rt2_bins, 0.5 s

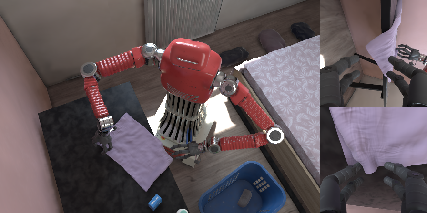R 616 -287 773, 28 -10 -95, 33 94 0, 45, tips 19 -31 147, 18 30 147, -18 30 147, -18 -30 147. L 445 108 722, 47 -80 -38, 19 -33 92, 60, tips 18 38 147, 18 -38 147, -18 -38 147, -18 38 147. Camera 992 244 2355, -43 -19 -88, -43 90 2

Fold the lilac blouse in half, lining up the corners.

0 128 128 118 127 128 130 163 128 128 128 128 128 128 128 128 128 128 128 128 128 129 126 126 130 130 135 128 128 128 128 128 128 128 128 128 128 128 128
